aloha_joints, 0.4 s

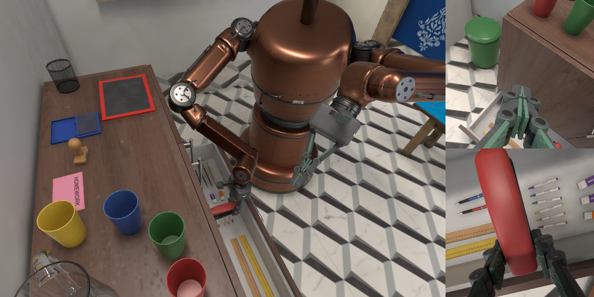R joints 86 38 -97 100 61 -68 136, 630 -65 365, 7 -8 -99, -70 -71 1, 37. L joints 120 74 -75 97 -94 62 -145, 797 138 901, 65 -24 -72, -34 -94 1, 0. Torso joints 88. Camera 1229 111 1427, -63 -25 -74, -39 92 3
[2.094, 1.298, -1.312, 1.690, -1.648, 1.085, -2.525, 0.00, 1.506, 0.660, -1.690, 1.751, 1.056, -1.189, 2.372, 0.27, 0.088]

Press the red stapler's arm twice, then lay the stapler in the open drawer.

[2.096, 1.299, -1.311, 1.690, -1.647, 1.086, -2.526, 0.00, 1.377, 0.529, -1.753, 1.435, 0.983, -1.017, 2.279, 0.00, 0.087]
